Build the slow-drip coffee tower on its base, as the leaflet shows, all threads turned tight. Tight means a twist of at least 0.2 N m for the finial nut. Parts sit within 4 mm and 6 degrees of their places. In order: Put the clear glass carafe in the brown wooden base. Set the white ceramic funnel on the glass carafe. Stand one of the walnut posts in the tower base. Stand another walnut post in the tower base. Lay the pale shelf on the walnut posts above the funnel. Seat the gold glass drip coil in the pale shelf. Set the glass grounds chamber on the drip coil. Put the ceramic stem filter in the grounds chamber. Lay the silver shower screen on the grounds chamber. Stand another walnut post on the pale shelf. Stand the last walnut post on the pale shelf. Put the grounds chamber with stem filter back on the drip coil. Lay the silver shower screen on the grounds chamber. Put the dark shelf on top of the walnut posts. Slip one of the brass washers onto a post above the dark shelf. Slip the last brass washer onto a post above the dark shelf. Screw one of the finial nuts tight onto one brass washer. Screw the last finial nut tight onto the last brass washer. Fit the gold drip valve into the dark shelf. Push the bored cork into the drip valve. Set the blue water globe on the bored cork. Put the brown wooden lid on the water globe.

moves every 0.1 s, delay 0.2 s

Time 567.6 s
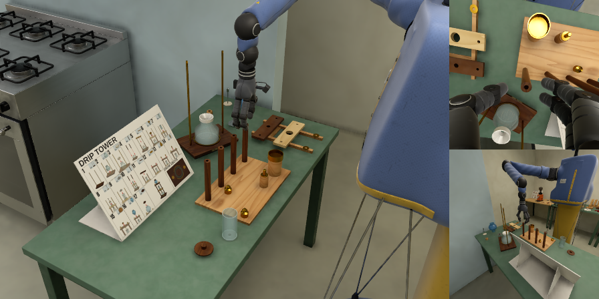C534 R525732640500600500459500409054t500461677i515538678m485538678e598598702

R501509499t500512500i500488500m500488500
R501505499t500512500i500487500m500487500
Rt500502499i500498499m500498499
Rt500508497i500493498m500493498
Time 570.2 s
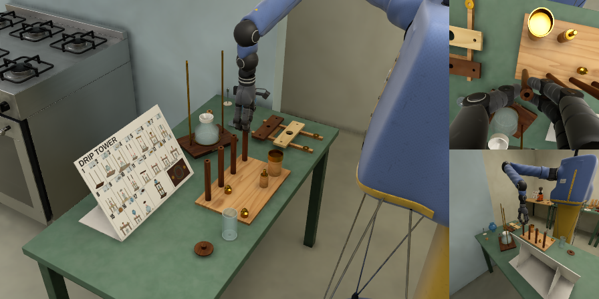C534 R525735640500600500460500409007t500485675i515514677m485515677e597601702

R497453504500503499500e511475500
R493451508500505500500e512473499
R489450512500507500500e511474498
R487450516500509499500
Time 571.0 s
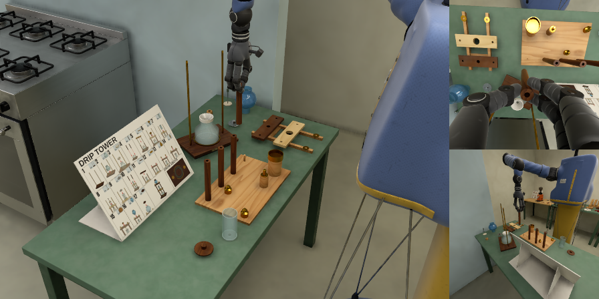C534 R519697649500600500446500416007t500485675i515515677m485515677e606581702

R485453520501510500500e504472491
R486454520500510500500e503458484
R486453519500509500500e502452479
R487451519501509500500e501452476
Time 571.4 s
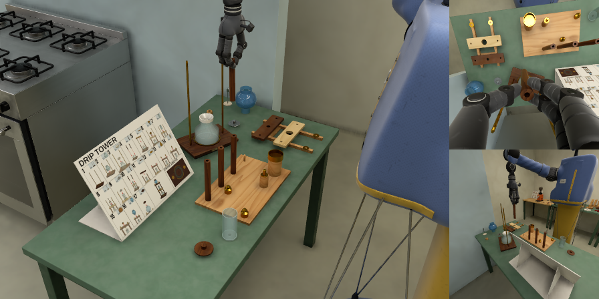C534 R513680657500600500435500424007t500485675i515515677m485515677e609570699

R489451520501509500500e502462480
R490449520501508500500e501473485
R492451521501507500500e501475484
R493454524501507500500e500470480
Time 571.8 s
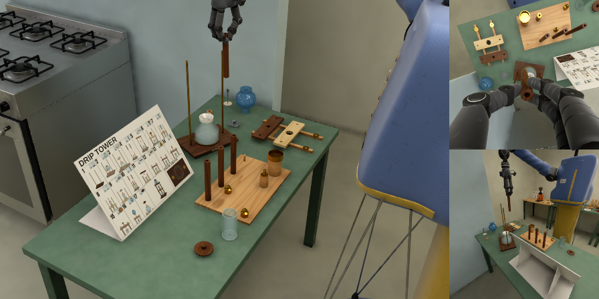C534 R506657668500600500424500435007t500485675i515515677m485515677e611550690

R493459530501505500500e498476483
R494469535501503500500e495488489
R495486533e493500496
R496500525e491505500
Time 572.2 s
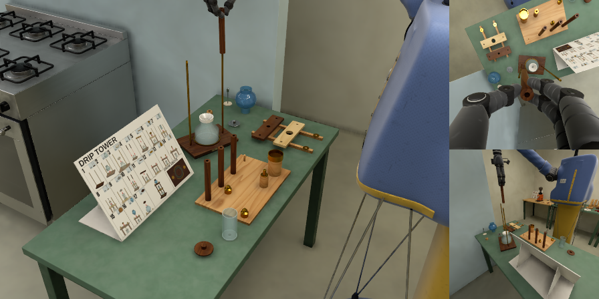C534 R503639680500600500419500441007t500485675i515515677m485515677e612539683

R497503513
R499501502
hold
hold
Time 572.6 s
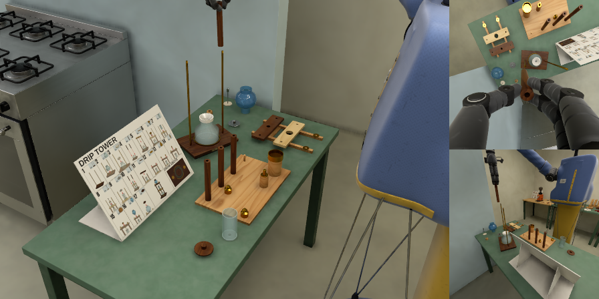C534 R501639690500600500419500442007t500485675i515515677m485515677e611538682

R501498498
hold
R501500497
R504500492
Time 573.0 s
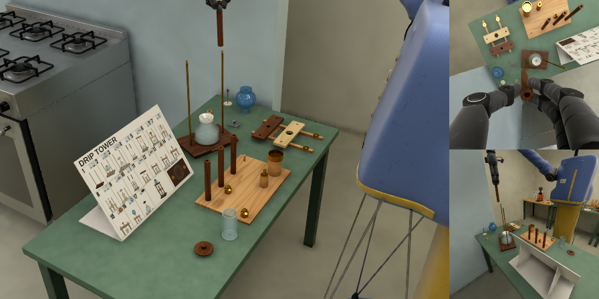C534 R501638689500600501419500442007t500485675i515515677m485515677e611538682

R505501489
R505503489
R504504492
R502502496499500500500
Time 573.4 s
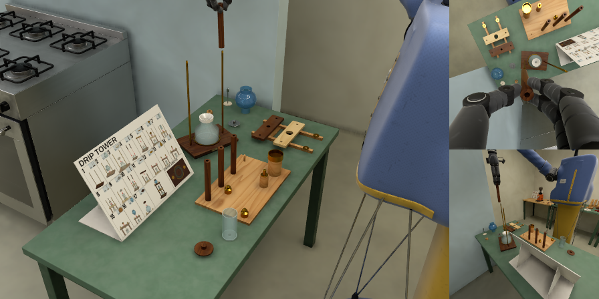C534 R503639687500600501419500442007t500485675i515515677m485515677e612539682

hold
hold
hold
R501498497
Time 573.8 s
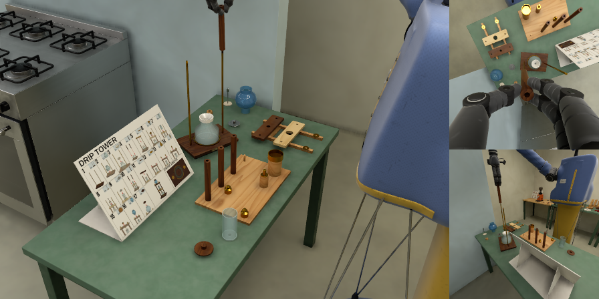C534 R503641686500600500419500442007t500485675i515515677m485515677e612539683

hold
R501500498
R501502499
R501503499
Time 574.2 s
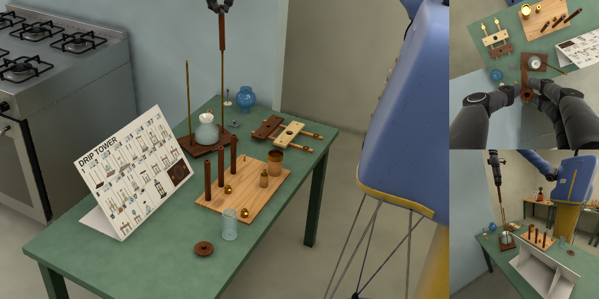C534 R503641685500600500419500442007t500485675i515515677m485515677e613539683

R500503498
R500502498
R501502498
R501501498
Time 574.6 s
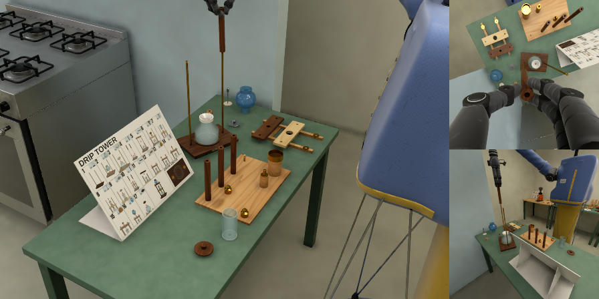C534 R503643686500600500419500442007t500485675i515515677m485515677e612540684

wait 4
R501498498
R501498497
hold
R501498498
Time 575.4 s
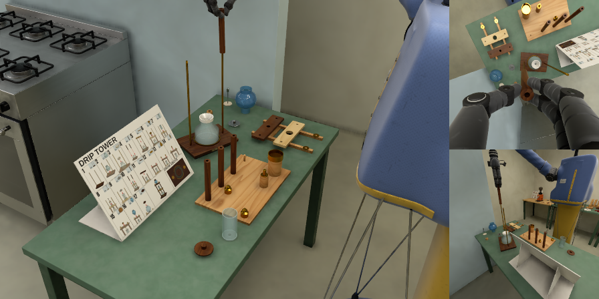C534 R503644686500600500419500442007t500485675i515515677m485515677e612541684

hold
hold
R502508500499500501500
R503519502499500502500e505513511
R504533502502500503500e506518514
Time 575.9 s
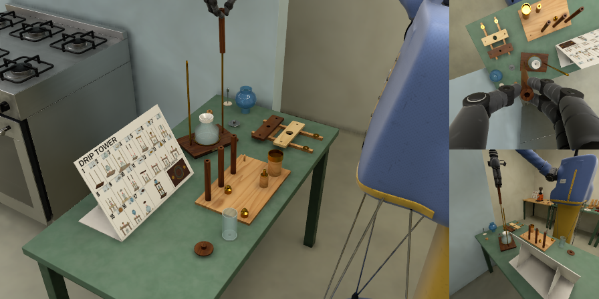C534 R503644685500600500419500442007t500485675i515515677m485515677e613541685

R503541499505500505500e506521516
R502546496509500507500e508525518
R502546495512500509500e509534523
R503547495514501511500e508536522
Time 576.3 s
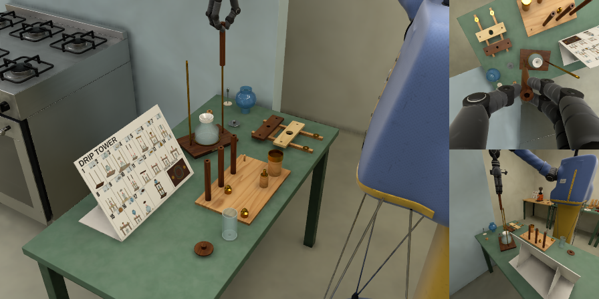C534 R504659686495600504419498442007t500485675i515515677m485515677e615547690

R503548496515501511500e505538521
R503549496515500511500e499540518
R502549496515500511500
R502549496514500510500
